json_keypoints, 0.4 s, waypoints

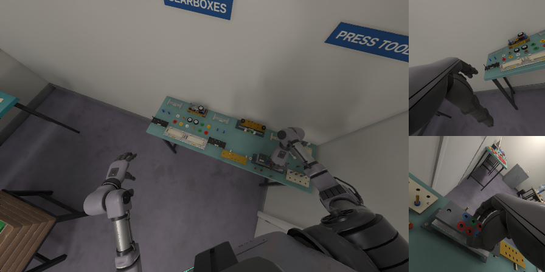R 217 -470 87, 2 3 -100, -75 66 0, 44, tips 14 16 124, 23 75 126, 5 75 126, -12 43 56, -28 40 51. L 435 277 231, 21 -9 -97, -94 24 -23, 96, tips 15 12 123, 26 -105 124, 5 -106 125, -16 -106 122, -40 -102 103. Base. Camera 212 -19 933, 34 -12 -93, -35 -94 0
{"right": {"points": [214.6, -472.8, 207.4, 241.0, -490.6, 87.4, 192.8, -448.6, 87.6], "thumb": [14.2, 15.7, 124.4], "index": [23.0, 74.5, 125.5], "middle": [5.0, 74.6, 125.6], "ring": [-11.8, 42.7, 55.9], "little": [-27.7, 39.8, 50.9]}, "left": {"points": [410.2, 287.3, 348.2, 380.6, 290.5, 218.3, 490.2, 262.6, 244.5], "thumb": [15.0, 12.0, 123.1], "index": [25.9, -105.4, 124.4], "middle": [5.0, -106.2, 125.3], "ring": [-16.1, -106.4, 121.7], "little": [-39.7, -102.0, 103.2]}, "base": [0.0, 0.0, 0.000]}

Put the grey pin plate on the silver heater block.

{"right": {"points": [215.5, -473.6, 205.7, 236.3, -486.5, 85.7, 199.5, -454.5, 85.8], "thumb": [18.0, 50.3, 114.4], "index": [22.0, 57.0, 121.4], "middle": [5.0, 56.7, 119.6], "ring": [-11.6, 42.7, 55.8], "little": [-27.4, 39.8, 51.1]}, "left": {"points": [410.5, 286.7, 348.1, 380.9, 289.9, 218.2, 490.4, 262.0, 244.3]}, "base": [0.1, 0.1, 0.000]}
